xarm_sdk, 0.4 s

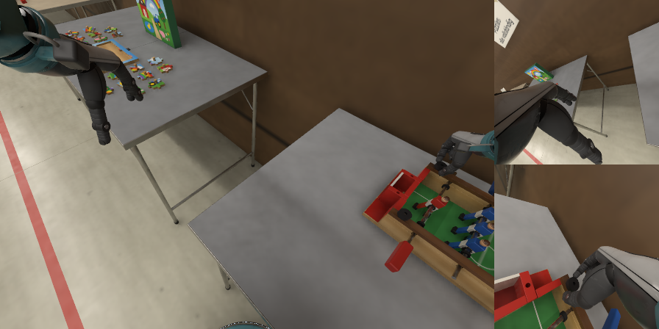R 573 -480 99, -1 0 -100, 96 -27 -1, 19, tips 15 23 124, 15 71 125, 7 43 73. L 447 245 319, -3 0 -100, -100 0 3, 96, tips 15 12 123, 21 -106 124, 4 -106 125. Base. Camera 160 6 556, 63 5 -77, 8 -100 0
right.set_servo_cartesian([573.2, -480.0, 98.9, -179.5, 0.3, 74.3])
right.set_gripper_position(170)
right.move_thumb(15.4, 22.8, 124.3)
right.move_index(15.3, 71.0, 125.4)
right.move_middle(6.6, 43.0, 72.9)
left.set_servo_cartesian([447.5, 244.5, 318.6, 178.5, -0.1, -90.0])
left.set_gripper_position(850)
left.move_thumb(15.2, 12.0, 123.1)
left.move_index(21.2, -105.7, 124.2)
left.move_middle(4.1, -106.2, 125.3)
base.move(0.0, 0.0, 0.0)

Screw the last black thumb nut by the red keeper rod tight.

right.set_servo_cartesian([574.8, -481.5, 100.0, -179.6, -0.1, 104.8])
right.set_gripper_position(173)
right.move_thumb(15.2, 22.7, 124.3)
right.move_index(15.1, 71.4, 125.4)
right.move_middle(6.6, 43.1, 74.0)
left.set_servo_cartesian([447.6, 244.5, 318.7, 178.5, 0.0, -90.0])
